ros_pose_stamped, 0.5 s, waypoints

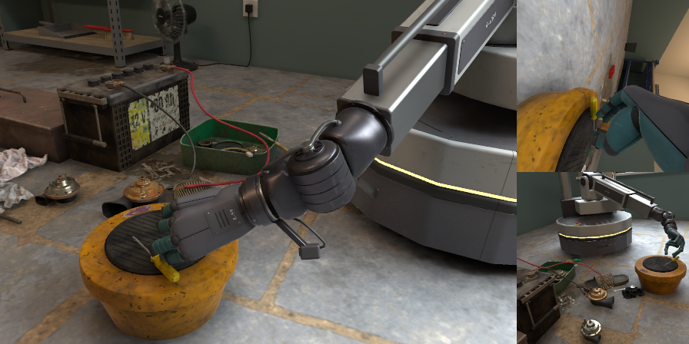R 730 195 160, 34 -74 -58, 91 41 0, 25, tips 15 28 122, 24 67 123, 6 67 122, -9 31 78, -18 32 70. Camera 793 685 517, -31 -84 -45, -94 34 3
pose: {position: {x: 0.7298, y: 0.1953, z: 0.1604}, orientation: {x: 0.481, y: 0.747, z: -0.247, w: 0.387}}
gripper: {position: 0.0245}
thumb: {thumb_x: 0.0153, thumb_y: 0.0275, thumb_z: 0.1222}
index: {index_x: 0.0236, index_y: 0.0670, index_z: 0.1227}
middle: {middle_x: 0.0065, middle_y: 0.0671, middle_z: 0.1225}
ring: {ring_x: -0.0087, ring_y: 0.0312, ring_z: 0.0782}
little: {little_x: -0.0182, little_y: 0.0320, little_z: 0.0702}

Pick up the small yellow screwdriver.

pose: {position: {x: 0.7390, y: 0.1987, z: 0.1597}, orientation: {x: 0.481, y: 0.747, z: -0.248, w: 0.386}}
thumb: {thumb_x: 0.0152, thumb_y: 0.0272, thumb_z: 0.1218}
index: {index_x: 0.0238, index_y: 0.0677, index_z: 0.1228}
middle: {middle_x: 0.0065, middle_y: 0.0676, middle_z: 0.1226}
ring: {ring_x: -0.0087, ring_y: 0.0311, ring_z: 0.0776}
little: {little_x: -0.0178, little_y: 0.0325, little_z: 0.0699}
